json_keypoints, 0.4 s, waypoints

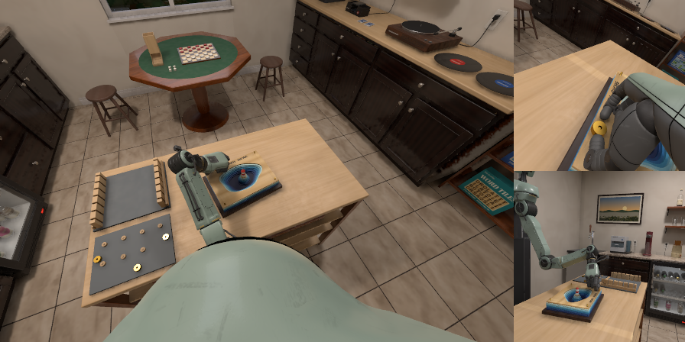R 674 94 66, 23 6 -97, 43 -90 4, 16, tips 22 31 128, 23 81 131, 8 53 78, -13 50 70. Base. Camera 102 -11 796, 59 -9 -80, -15 -99 0
{"arm": {"points": [646.8, 86.5, 182.8, 666.0, 110.4, 65.4, 681.7, 77.8, 66.9], "thumb": [21.9, 31.5, 128.1], "index": [22.9, 81.0, 130.5], "middle": [7.9, 52.6, 78.3], "ring": [-13.5, 50.3, 69.8]}, "base": [0.0, 0.0, 0.000]}

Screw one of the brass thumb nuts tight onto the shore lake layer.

{"arm": {"points": [660.5, 80.1, 184.8, 657.8, 101.5, 65.4, 689.3, 82.8, 66.9], "thumb": [21.9, 31.0, 128.5], "index": [22.4, 81.3, 130.3], "middle": [7.9, 52.4, 88.5], "ring": [-13.5, 48.2, 79.0]}}
